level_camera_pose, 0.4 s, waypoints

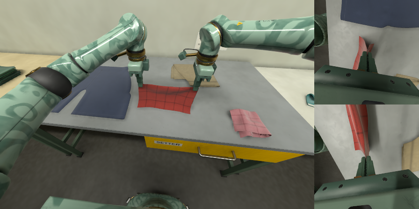R 175 308 375, 0 100 0, 10 0 100, 3. L -78 306 401, 0 100 -1, 8 1 100, 3. Base. Head 6 49. Camera 1276, 0 75 66, 100 0 0
R544577344500600500510500600003 L480577350500600499508501600003 B500500500 E500500

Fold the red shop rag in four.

R544572345500600500510500600006 L481572351500600499508501600006
